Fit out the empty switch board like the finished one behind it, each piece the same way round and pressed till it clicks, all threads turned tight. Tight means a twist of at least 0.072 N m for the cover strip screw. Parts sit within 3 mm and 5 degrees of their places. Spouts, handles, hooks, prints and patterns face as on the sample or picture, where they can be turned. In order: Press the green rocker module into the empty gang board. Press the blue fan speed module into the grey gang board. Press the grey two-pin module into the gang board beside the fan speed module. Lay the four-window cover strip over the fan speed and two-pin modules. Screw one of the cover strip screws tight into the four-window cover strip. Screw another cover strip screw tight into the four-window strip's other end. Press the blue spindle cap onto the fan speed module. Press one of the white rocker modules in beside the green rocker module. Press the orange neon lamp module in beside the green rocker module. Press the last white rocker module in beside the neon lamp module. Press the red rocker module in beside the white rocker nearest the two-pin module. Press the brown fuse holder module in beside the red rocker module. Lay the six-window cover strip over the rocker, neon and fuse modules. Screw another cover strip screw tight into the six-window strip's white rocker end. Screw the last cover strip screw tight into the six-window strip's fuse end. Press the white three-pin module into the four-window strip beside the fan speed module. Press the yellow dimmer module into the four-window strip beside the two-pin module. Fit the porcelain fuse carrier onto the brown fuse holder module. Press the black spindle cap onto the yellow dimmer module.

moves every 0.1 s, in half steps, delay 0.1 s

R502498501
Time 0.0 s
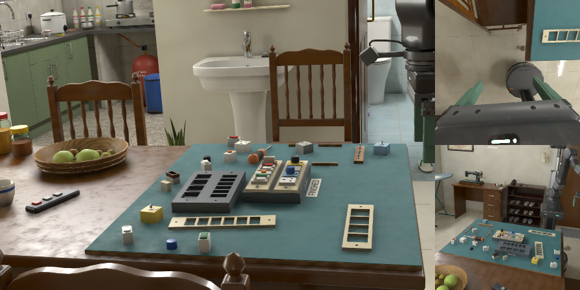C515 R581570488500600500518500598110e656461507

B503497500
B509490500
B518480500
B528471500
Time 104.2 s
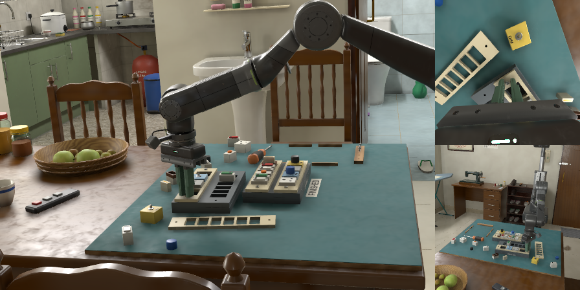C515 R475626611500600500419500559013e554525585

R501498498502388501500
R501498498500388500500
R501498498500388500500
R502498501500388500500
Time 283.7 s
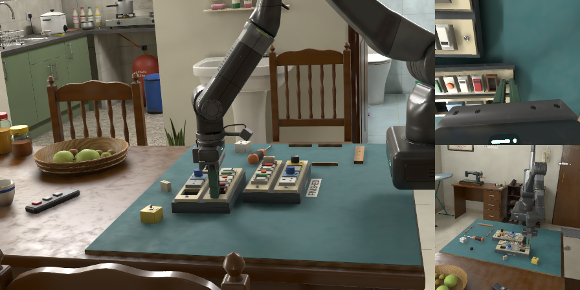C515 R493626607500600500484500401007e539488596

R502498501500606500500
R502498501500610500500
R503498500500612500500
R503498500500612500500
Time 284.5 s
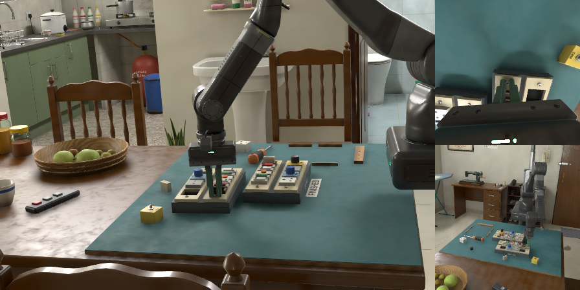C515 R493626607500600500401500513007e539488596

R500498500500612500500
R500498500500612500500
R500498500500610500500
R500498500500610500500
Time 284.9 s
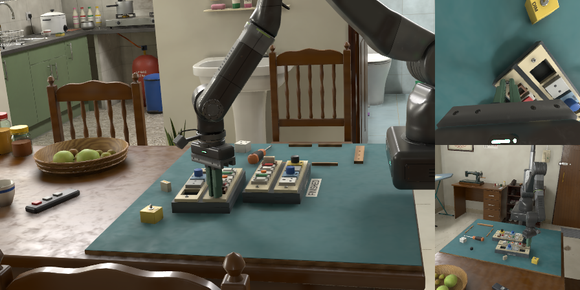C515 R493626607500600500443500583007e539488596

R500498500500612500500
R500498500500612500500
R500498500500612500500
R500498500500612500500
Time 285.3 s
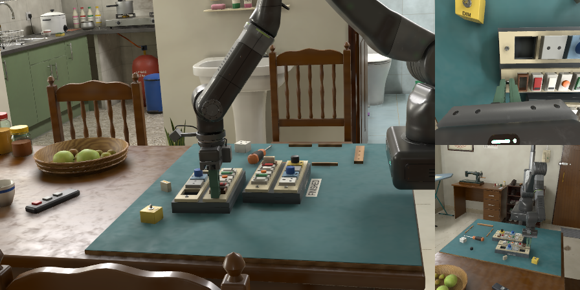C515 R493626607501600500522500597007e539488596

R502498501502610501500
R500498503502610501500
R502498501500612500500
R502498501500612500500
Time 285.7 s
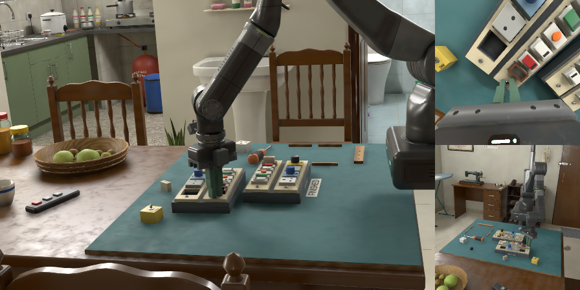C515 R493626607500600500587500550007e539488596

R502498501502612501500
R502498501502610501500
R502498501500610500500
R502498501500612500500
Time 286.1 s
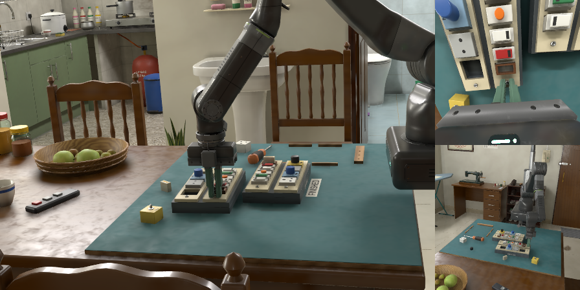C515 R493626607500600500595500470007e539488596

R502498501500612500500
R502498501500604500500
R502498501500566500500
hold
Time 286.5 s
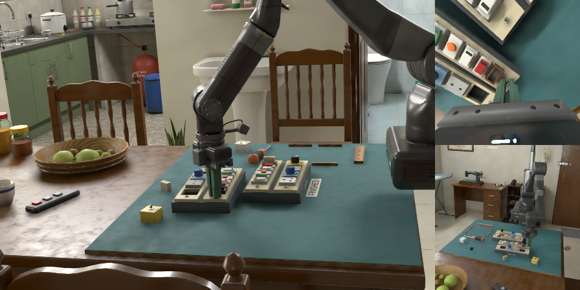C515 R493626607500600500544500410007e539488596

hold
hold
R502498501500500500510
R502498501500500500505
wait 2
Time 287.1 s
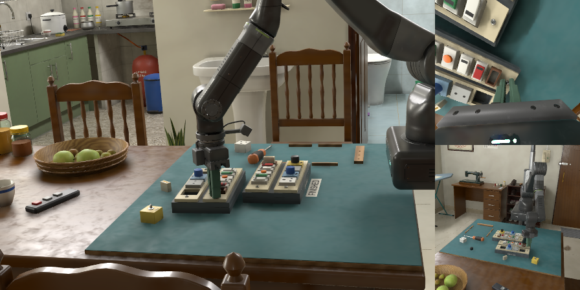C515 R493626607500600500534500406007e539488596

hold
hold
hold
hold
R503498500500476500500
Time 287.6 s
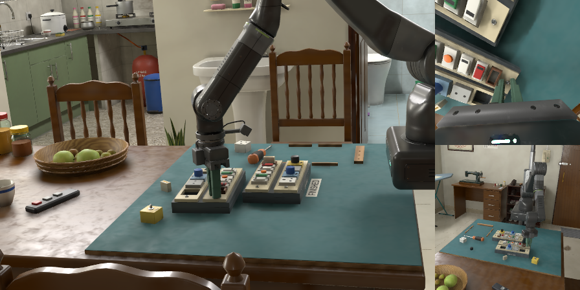C515 R493626607500600500534500406012e539488596

R503498500500436500500
R502498501500406500500
R502498501500396500500
R502498501499394502500
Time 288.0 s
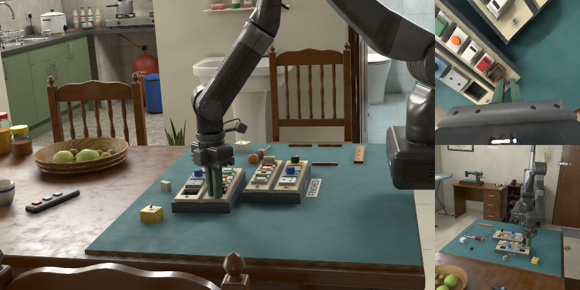C515 R493626607500600500569500427012e539488596

R503500500499394502500
R503500500500394500500
R503498500500394500500
R502498501500394500500
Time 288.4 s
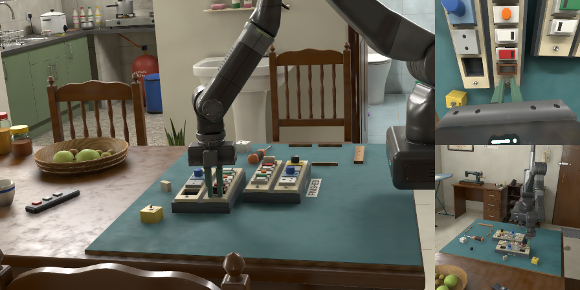C515 R493626607500600500600500497012e539488596

R502498501500394500500
R502498501500394500500
R502498501500394500500
R503498500500394500500
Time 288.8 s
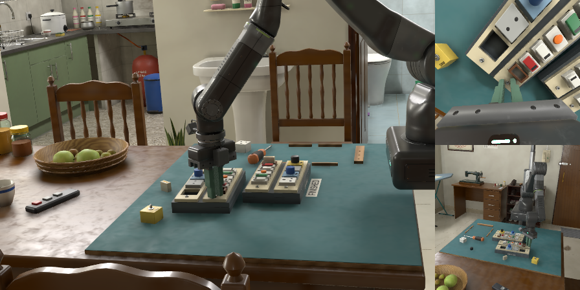C515 R493626607500600500572500569012e539488596

R503500500500396500500
R502500501500396500500
R502498501500394500500
R500498500500394500500
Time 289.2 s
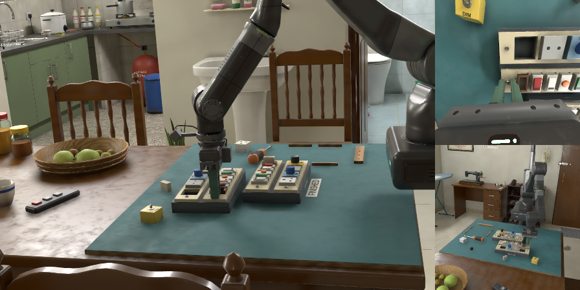C515 R493626607500600500502500600012e539488596

R503498500500394500500
R503498500500394500500
R502498501500394500500
R502500501500394500500
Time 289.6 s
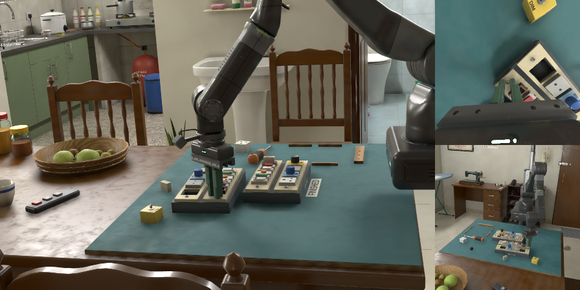C515 R493626607500600500431500572012e539488596

R502500501500394500500
R503498500500418500500
R503498500500460500500
hold
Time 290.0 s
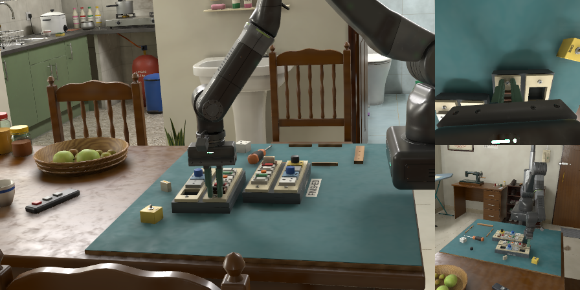C515 R493626607500600500400500508012e539488596

hold
R500498500500500500488
hold
R502500501
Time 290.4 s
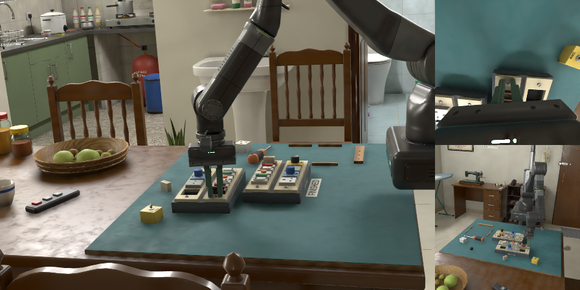C515 R493626607500600500400500503012e539488596

hold
hold
hold
R502498501499508502500
R502498501499544502500
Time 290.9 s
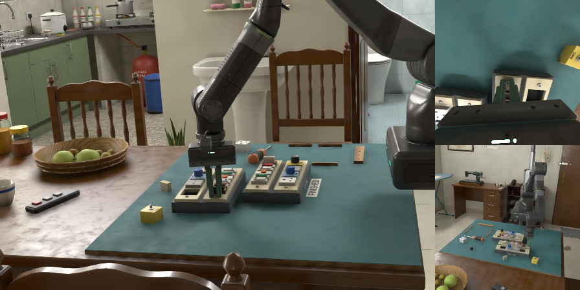C515 R493626607500600500400500503007e539488596

R502498501500584500500
R502498501500602500500
R502498501500604500500
R502498501500606500500
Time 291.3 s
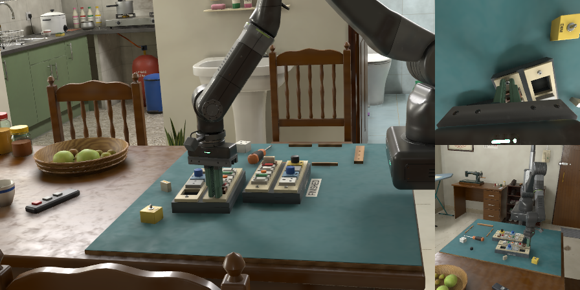C515 R493626607500600500415500552007e539488596

R502498501500606500500
R502498501500606500500
R502498501500606500500
R502498501500606500500
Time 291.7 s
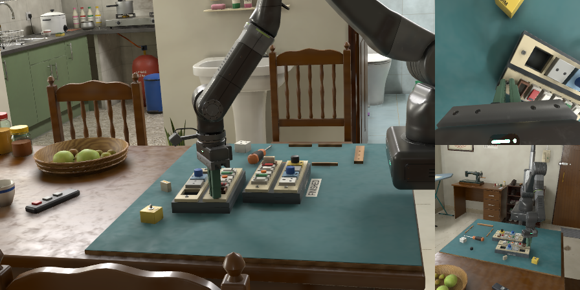C515 R493626607500600500476500597007e539488596

R502498501500606500500
R502498501500606500500
R502498501500606500500
R502498501500606500500
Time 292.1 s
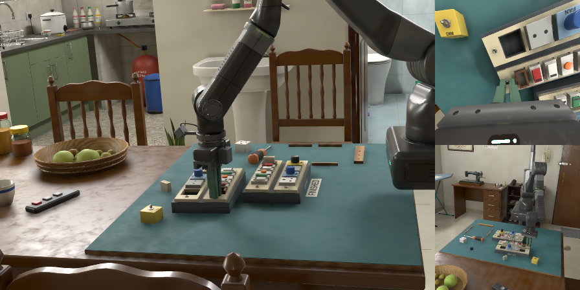C515 R493626607500600500552500585007e539488596

R502498501500606500500
R503498500500606500500
R503498500500606500500
R500498500500606500500
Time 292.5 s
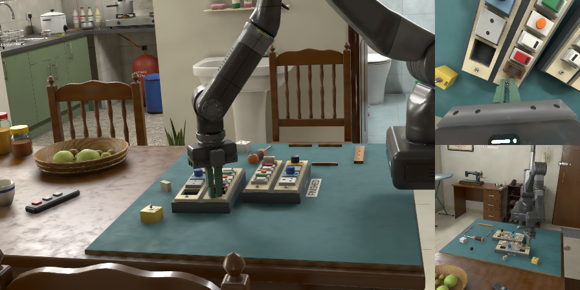C515 R493626607500600500597500524007e539488596

R502498501500606500500
R502498501500606500500
R500498500500608500500
R500498500502608501500
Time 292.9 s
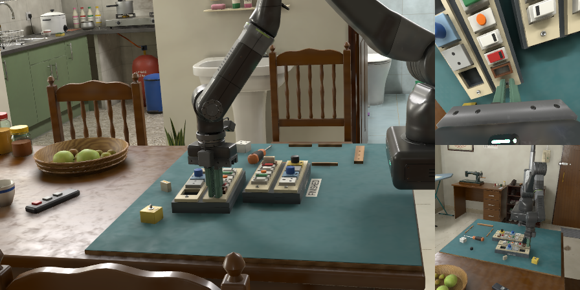C515 R493626607500600500585500448008e539488596

R500498500502598501500
R502498501500562500500
R502498501500524500500
hold
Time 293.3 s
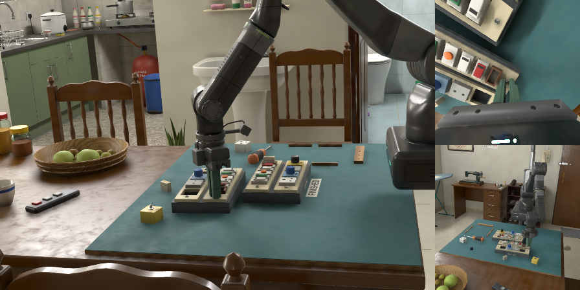C515 R493626607500600500536500407007e539488596

hold
R502498501500500500510
R502498501500500500506
hold
hold
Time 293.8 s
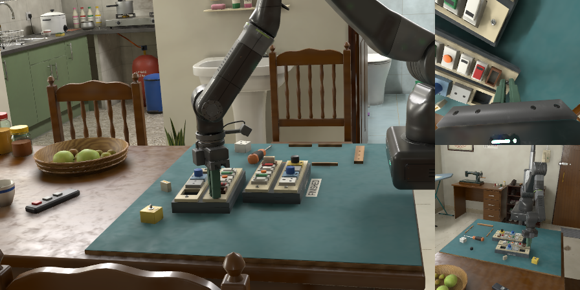C515 R493626607500600500534500406009e539488596

hold
R503492500
R505484504
R506470518500504500500
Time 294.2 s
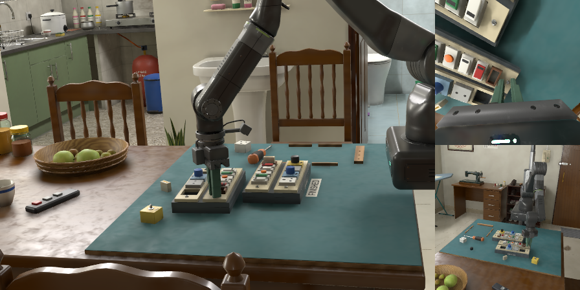C515 R493625607500600500534500406013e539488596

R507462538499508502500
R513470569499512502500
R521484596500518500500
R523494614501522498500
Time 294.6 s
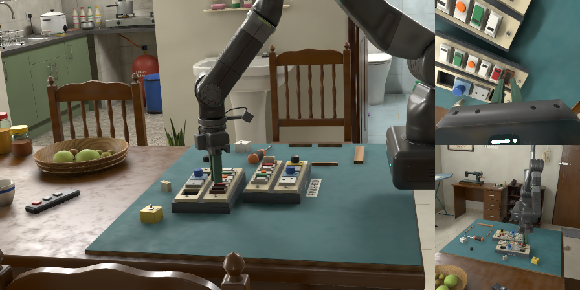C515 R495619618500600500527500404013e543483601

R523498622500524500500
R521500623500524500500
R524498623502524501500
R524498623503522500500
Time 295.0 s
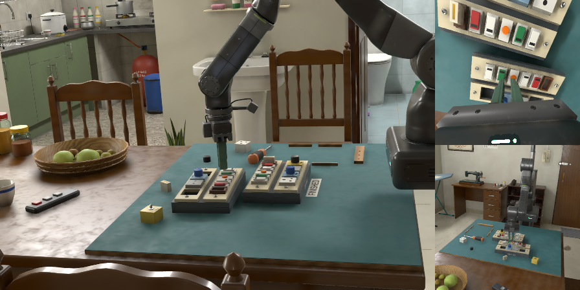C515 R499619644500600499510499400013e544483618

R524498623501522498500
R523500622500524500500
R523500622502524501500
R524498623502524501500
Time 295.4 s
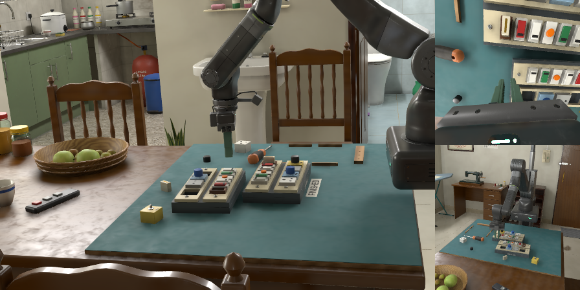C515 R503619671500600499492499400013e546485635

R523498622500524500500
R524498620501524498500
R524500620501522498500
R523498622502522501500
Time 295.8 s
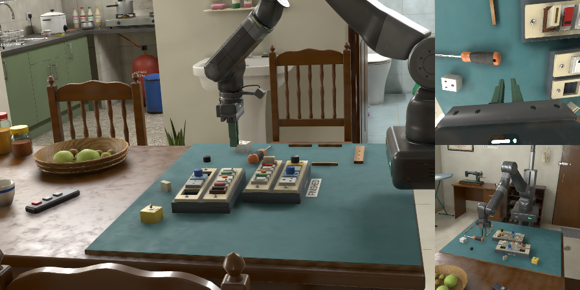C515 R508619698500600500475500403013e550491650

R523498622502524501500
R523498614501522498500
R521500605501520498500
R515508584502518501500
